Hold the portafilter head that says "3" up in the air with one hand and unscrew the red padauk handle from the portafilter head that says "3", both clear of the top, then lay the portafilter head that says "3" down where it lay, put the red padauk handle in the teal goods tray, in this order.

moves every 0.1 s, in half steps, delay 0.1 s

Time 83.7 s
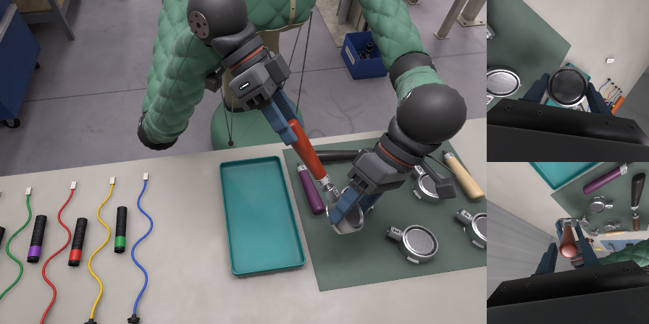C555 R520602333555568451532537587042e438670399 L544632310458584465426446459069e616648427

hold
hold
R502496502500500500460
R502496502500500500460
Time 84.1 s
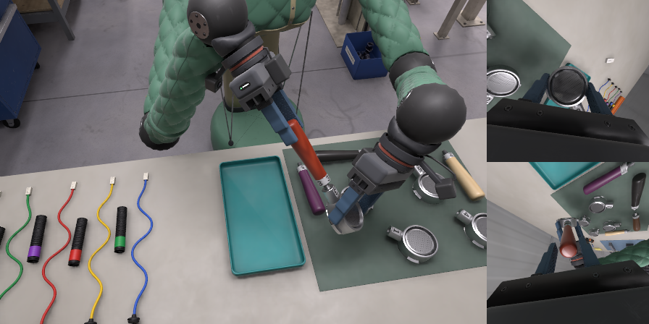C555 R520602333555568451532537587042e439670400 L544632310458584465426446460069e616648427

R502496504500500500466
R502496504
R502496504487482513500
R502496502463452535500
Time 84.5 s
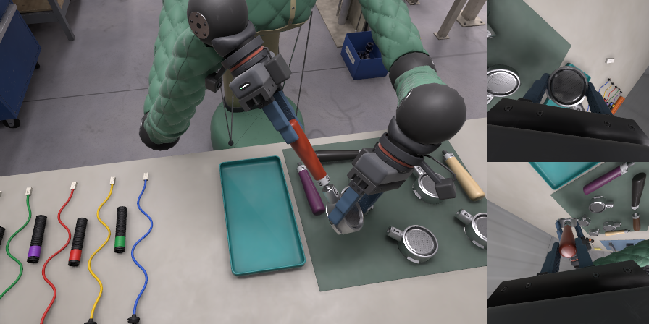C555 R520602333555568451531538587029e439670400 L544632310458584465426446459069e616648427

R500496502444430549500
R500496504437424555500
R500496504435420557500
R502494502433420559500
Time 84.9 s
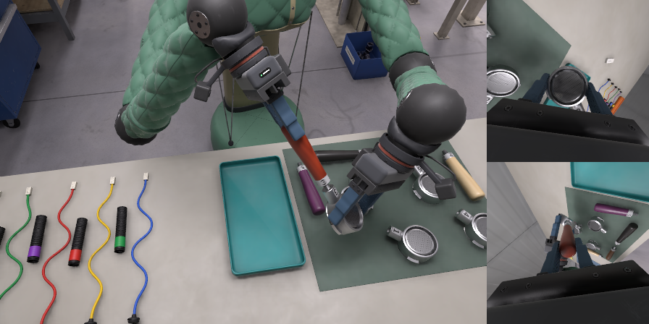C555 R520602333555568452472569566029e425662399 L544632310458584465426446459069e616648427

R502494502435422557500e444458501
R502496502433422557500
R502496502433420555500
R500496502433420557500
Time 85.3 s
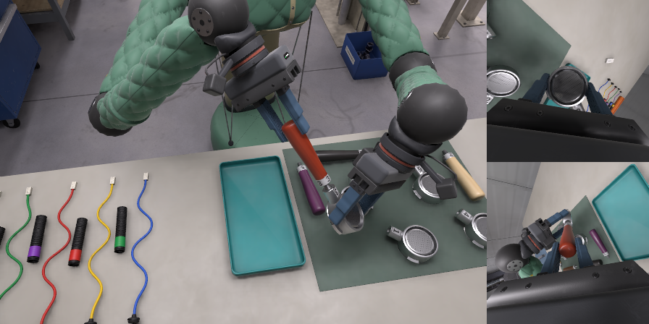C555 R521602333554569452422563502029e412652399 L544632310458584465426446459069e616648428

R502494504435422555500
R502494504435420555500
R504494502435420557500
R502494502433418557500
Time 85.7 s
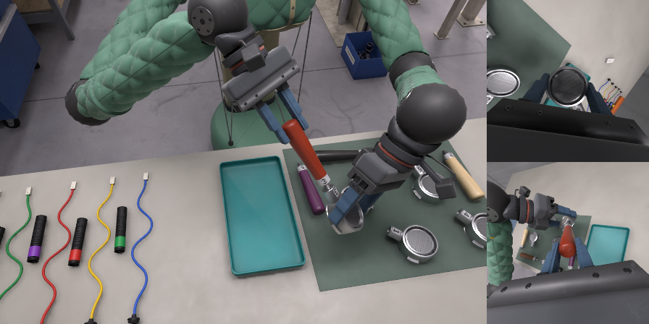C555 R520602333554569452424516437029e402642399 L544632310458584465426446459069e616648428

R502494502433418557500
R502494504435418555500e478476504
R502496504435420555500
R502496504437422555500
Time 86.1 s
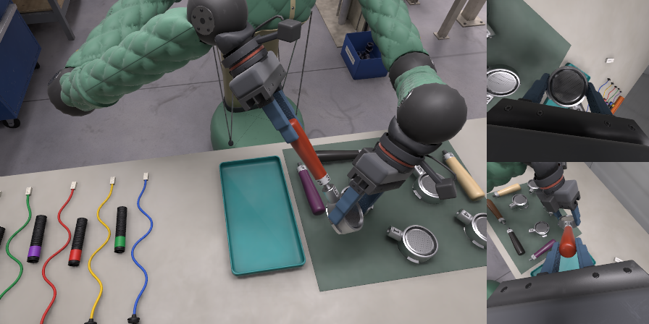C555 R520601333555568452469463413029e395633400 L544632310458584465427446459069e616648428

R502494502435420557500
R502494502435420557500
R502496504435420557500
R502494504433420557500
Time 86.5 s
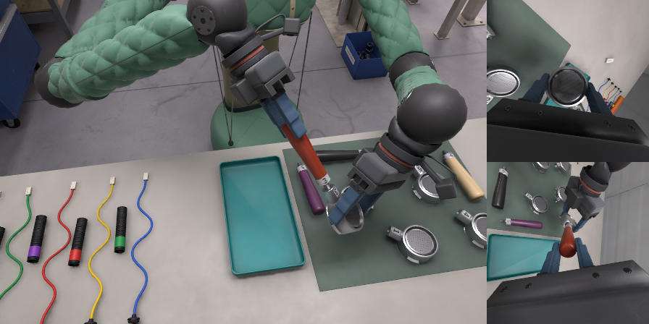C555 R520601333555569452543428446029e391627401 L544632310458584465426446459069e616648428

R502494504433418557500
R500492502433420555500
R500492504433420555500
R500492504435420555500
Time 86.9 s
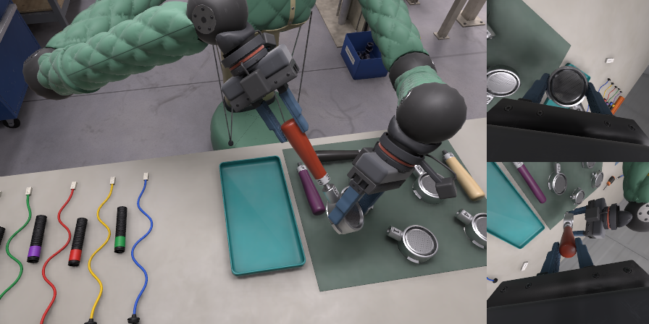C555 R520601333554569452581441507029e387621402 L544632310458584465426446460069e617648428

R500492504435420555500
R502494504435420555500
R502494504450438544500
R502494504474468522500
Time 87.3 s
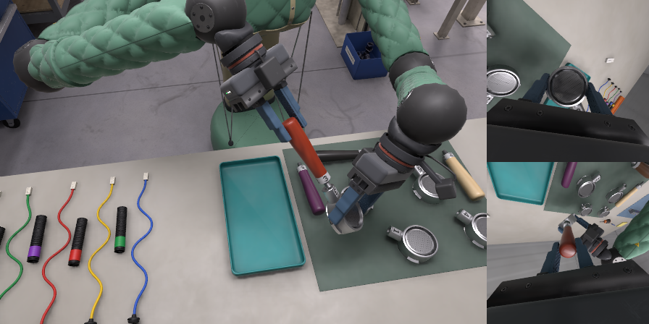C555 R520601333555568452567499574029e385616403 L544632310458584465426446459069e616648427

hold
hold
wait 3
R500498504
hold
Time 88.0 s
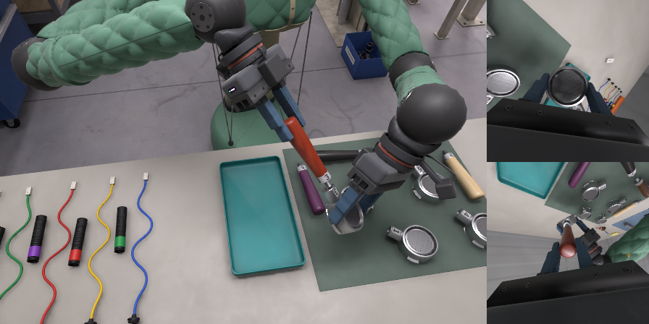C555 R520601333555568452561507579029e384615403 L544632310458584465426446459069e616648427

hold
hold
R493488507
R485480511500502502500 L502496502498502500500
R473474508504512504500 L502498498494508496500
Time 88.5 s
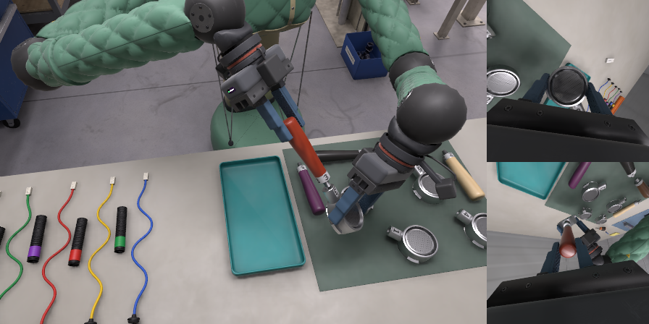C555 R519601334555568452561507579029e383614404 L544632310458584465426446459069e616648427

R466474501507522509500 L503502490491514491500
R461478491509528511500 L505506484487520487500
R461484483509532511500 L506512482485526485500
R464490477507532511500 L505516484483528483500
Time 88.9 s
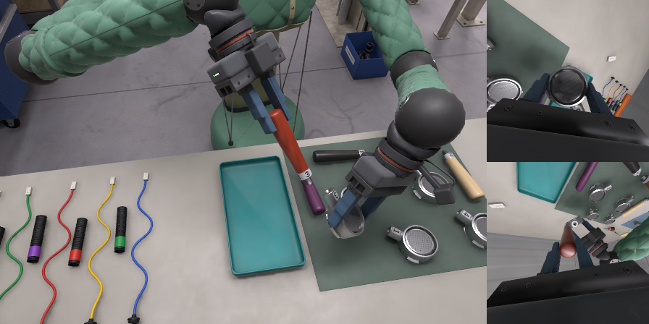C555 R512596333545573448570507571029e383610404 L544633308460584464420448470069e617646427

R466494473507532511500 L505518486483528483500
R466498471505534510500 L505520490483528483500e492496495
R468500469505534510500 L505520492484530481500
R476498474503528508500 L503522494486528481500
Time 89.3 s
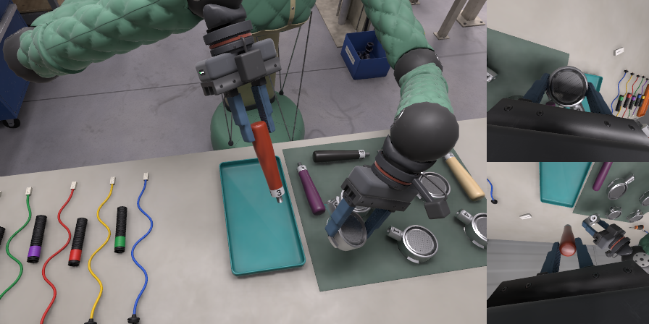C555 R504596327526579444585509553029e386607401 L545638304463585462410458493069e618644427

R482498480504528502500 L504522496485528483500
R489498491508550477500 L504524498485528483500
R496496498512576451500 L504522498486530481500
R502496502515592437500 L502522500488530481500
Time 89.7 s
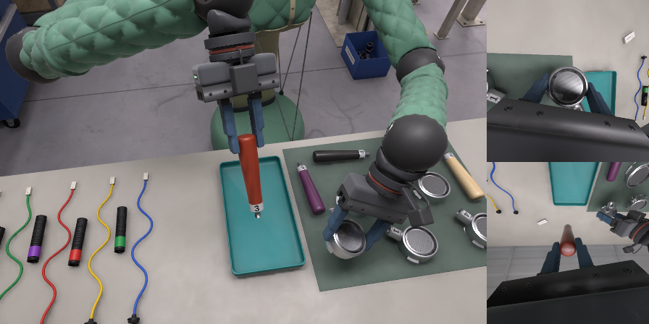C555 R500597322513581443595505529029e389606399 L545644302467586460406470516069e620644427

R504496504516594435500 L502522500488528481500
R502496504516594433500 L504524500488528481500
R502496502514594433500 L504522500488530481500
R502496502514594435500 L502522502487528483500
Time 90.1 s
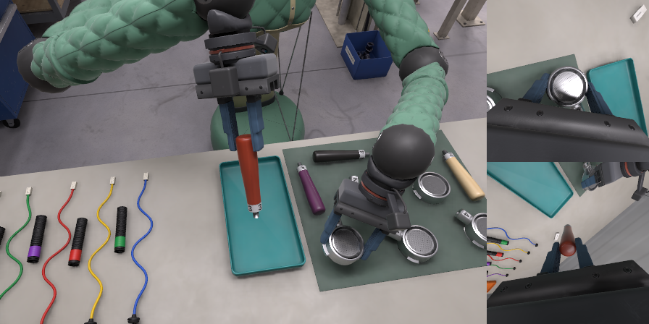C555 R500597322513581443585461464029e392612397 L546650302471587459408487538069e622643428

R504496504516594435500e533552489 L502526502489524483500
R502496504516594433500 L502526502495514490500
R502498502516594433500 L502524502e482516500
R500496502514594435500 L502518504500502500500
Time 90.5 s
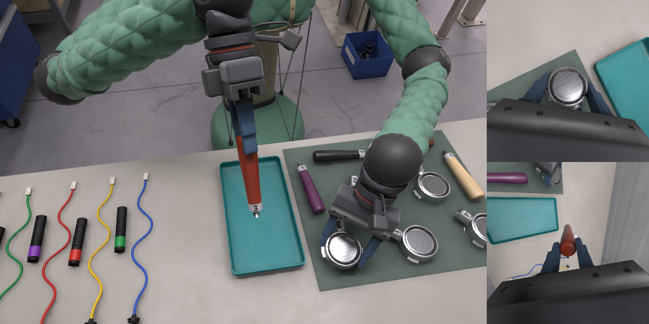C555 R500597322514582444518442421029e397620396 L546656301474587458415500553069e624644428

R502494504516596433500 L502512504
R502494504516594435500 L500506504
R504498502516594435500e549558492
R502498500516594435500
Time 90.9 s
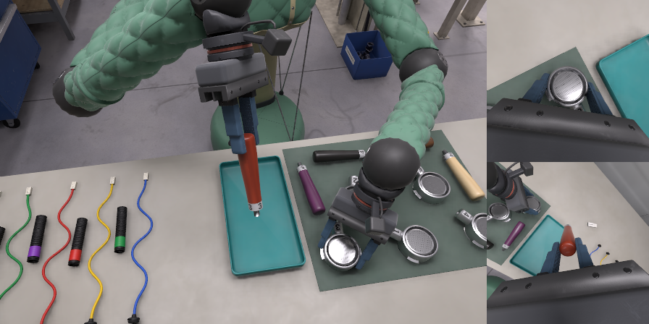C555 R500596322514581444440462430029e404629394 L546659301473586457416500554069e624646429

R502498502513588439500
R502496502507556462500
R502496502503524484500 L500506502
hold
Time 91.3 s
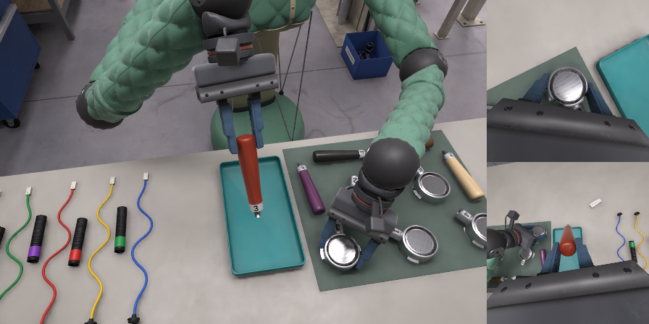C555 R500597322514581443403499475029e412639393 L546659301473586457415500553069e624646429

hold
L500506504498500502500
Re508510499 L500508504492500505500
L502508504489500507500
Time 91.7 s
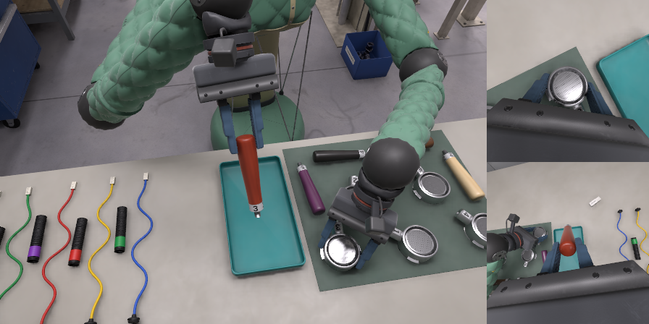C555 R500597322514581443403501477029e412639393 L546659301473586457416500554069e624647430

L502508504489500507500
R502494504 L502508504492500505500
R502496504 L500506504494500503500
L500504504498500502500
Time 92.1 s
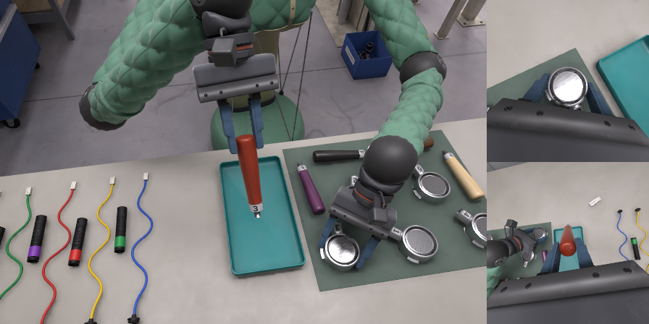C555 R500597322514581443403500477029e413640393 L546660302468580448415501553069e627652433

hold
hold
L502494504
hold
hold
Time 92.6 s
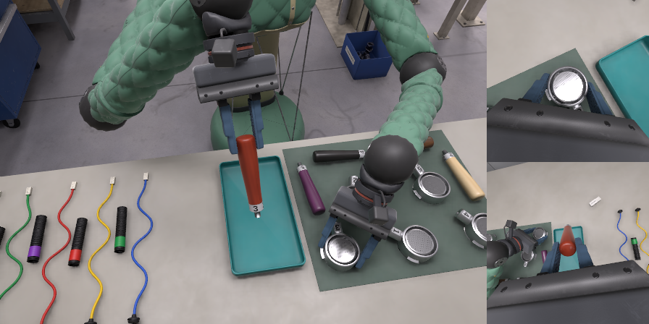C555 R500597322514581443403500477029e413640393 L546660302468579448415501553069e628653434

hold
hold
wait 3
R502496502500500500506 L502494504500500500523
L502496502
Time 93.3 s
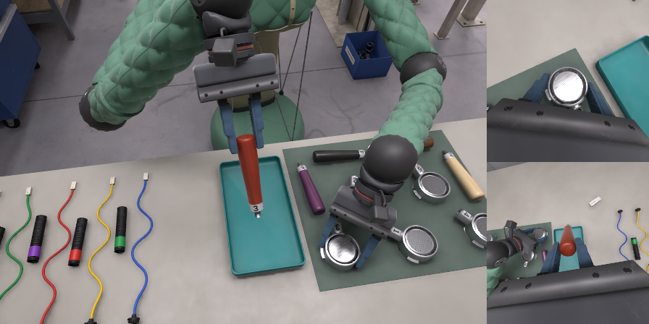C555 R500597322514581443403500477029e413640393 L546660302468579448415501553069e628653434

hold
hold
R502496504 L500496504
R506508504498500500506e492504505 L505490510
